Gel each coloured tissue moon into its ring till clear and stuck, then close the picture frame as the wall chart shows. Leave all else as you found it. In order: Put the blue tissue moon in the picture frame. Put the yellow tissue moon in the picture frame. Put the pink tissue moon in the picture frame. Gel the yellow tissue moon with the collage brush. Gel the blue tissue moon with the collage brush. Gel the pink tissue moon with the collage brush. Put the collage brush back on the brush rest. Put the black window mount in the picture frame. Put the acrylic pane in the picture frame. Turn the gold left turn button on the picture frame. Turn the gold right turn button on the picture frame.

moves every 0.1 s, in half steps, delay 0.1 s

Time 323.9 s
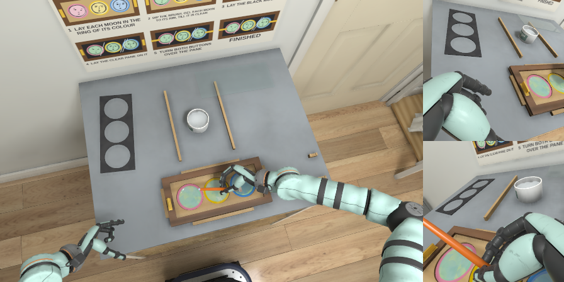C568 R516726302424551459462517591002t511519606i517533595m505534592e620674269 L451713264584554495519461410061t513511603i513411604m505463563e392669177

R483492493
R492482497
R499474498
R501480497
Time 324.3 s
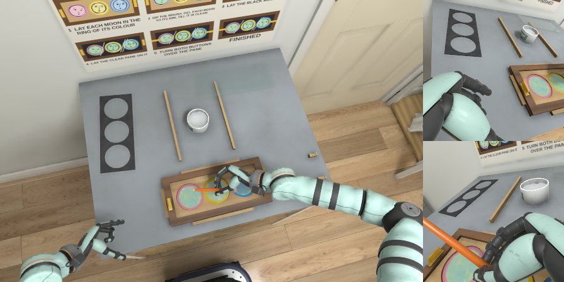C568 R514723301424551459462517591002t511519606i517533595m505534592e620675269 L451713264584554495519461410061t513511603i513411604m505463563e392669177

hold
hold
hold
hold
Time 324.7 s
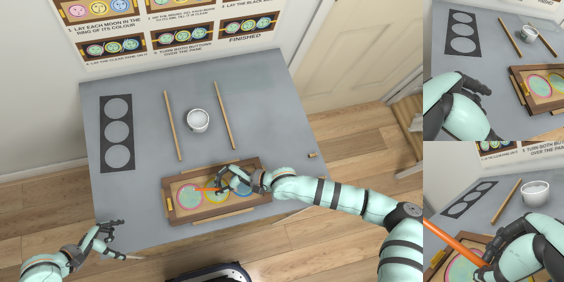C568 R514723301424551459462517591002t511519606i517533595m505534592e620675269 L451713264584554495519461410061t513511603i513411604m505463563e392669177

hold
hold
hold
hold
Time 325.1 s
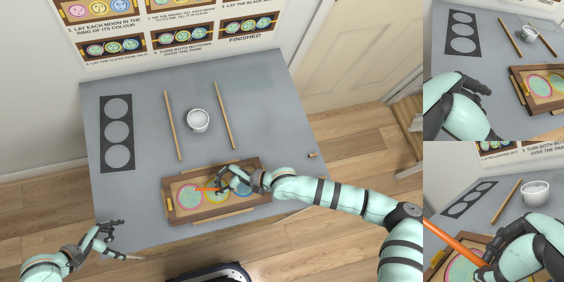C568 R514723301424551459462517591002t511519606i517533595m505534592e620675269 L451713264584554495519461410061t513511603i513411604m505463563e392669177

hold
hold
hold
hold
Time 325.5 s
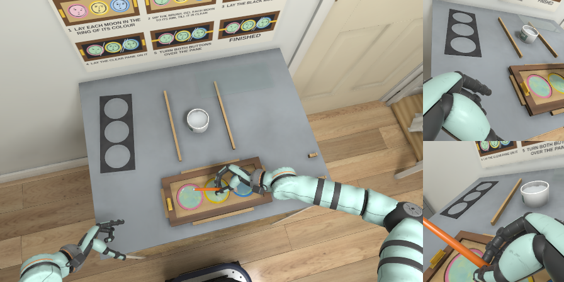C568 R514723301424551459462517591002t511519606i517533595m505534592e620675269 L451713264584554495519461410061t513511603i513411604m505463563e392669177

hold
hold
hold
R498482505
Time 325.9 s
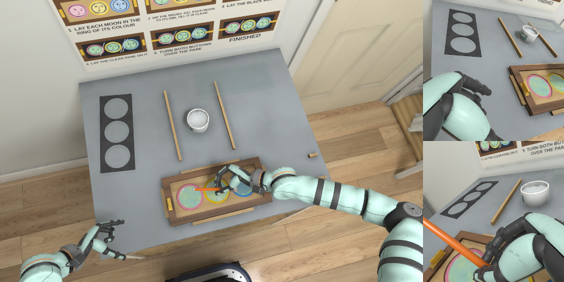C568 R514723301424551459462517591002t511519606i517533595m505534592e620675269 L451713264584554495519461410061t513511603i513411604m505463563e392669177

R494464514
R488452526503502501500
R482444540504504500500
R473458558509508500500
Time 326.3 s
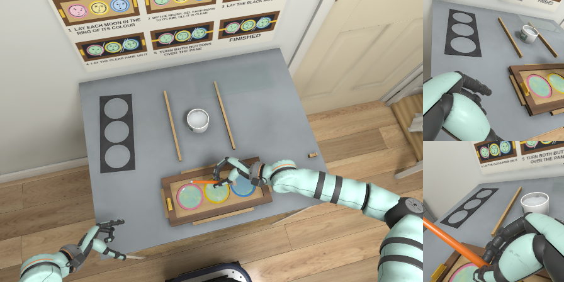C568 R511713307424552461464515592002t511519606i517533595m505534592e618670272 L451713264584554495519461410061t513511603i513411604m505463563e392669177

R465476573514512502500
R462486581516516501500
R461490584516518501500
R461492584519518502500
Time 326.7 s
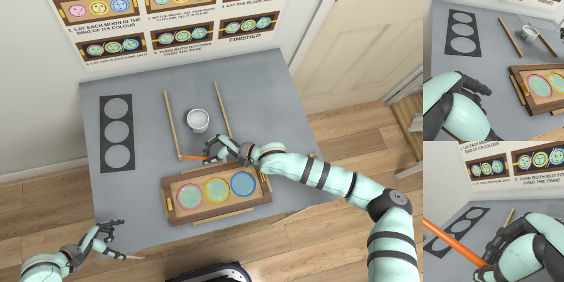C568 R502710326420554475473505596002t511519606i517533595m505534592e607674277 L451713264584554495519461410061t513511603i513411604m505463563e392669177

R461492584519518502500
R462492586519520502500
R461494584519520502500
R462494581518518500500
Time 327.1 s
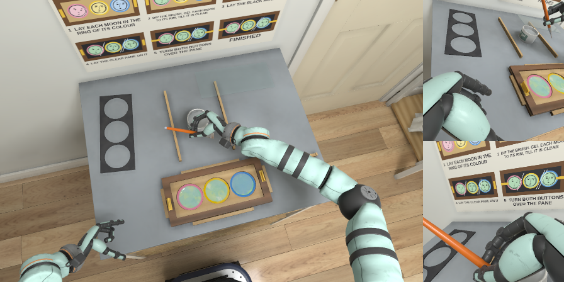C568 R493709345417556493486492599002t511519606i517533595m505534592e591677280 L451713264584554495519461410061t513511603i513411604m505463563e392669177

R467498572516518501500
R476514555512514501500
R486528534509510500500
R495538516
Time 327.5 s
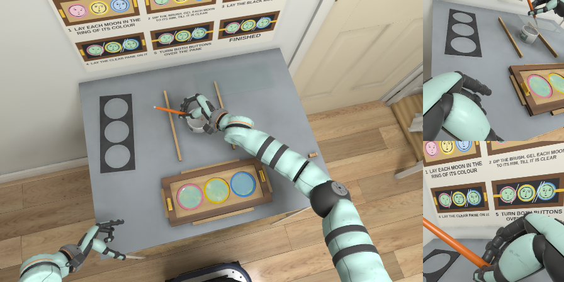C568 R487711358417555505495483598002t511519606i517533595m505534592e576677282 L451714264584554495519461410061t513511603i513411604m505463563e392669177

R500546504
R503538501
R504528498
R504514498
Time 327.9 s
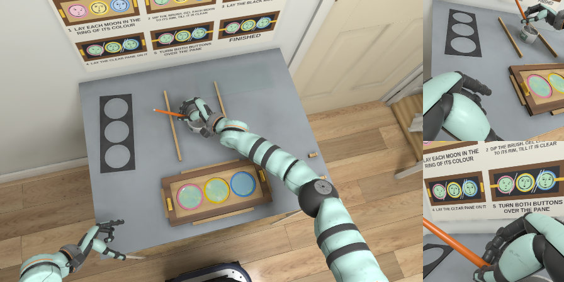C568 R487720359417555506496482598002t511519606i517533595m505534592e570675282 L451713264584554495519461410061t513511603i513411604m505463563e392669177

hold
hold
hold
hold
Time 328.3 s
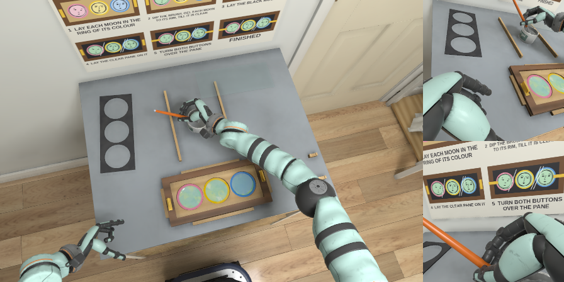C568 R487721360417555507496482598002t511519606i517533595m505534592e568674282 L451713264584554495519461410061t513511603i513411604m505463563e392669177

hold
R504496494
hold
hold
